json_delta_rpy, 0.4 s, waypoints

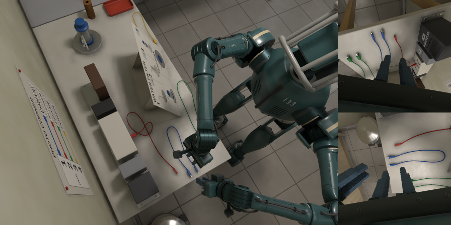R 522 32 220, 11 9 -99, 0 -100 -9, 25. L 531 122 185, 18 -48 -86, 85 -37 38, 21. Base. Camera 731 68 1134, -24 -25 -94, -84 54 7

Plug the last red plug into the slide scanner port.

{"right": {"position": {"x": -9.1, "y": -35.9, "z": -3.1}, "rotation": {"roll": 8.4, "pitch": -2.2, "yaw": 4.2}}, "left": {"position": {"x": 32.5, "y": -53.0, "z": -64.7}, "rotation": {"roll": 15.8, "pitch": 10.6, "yaw": 20.3}}, "base": {"forward": 0.0, "left": 0.3, "turn_left": 0.0}}
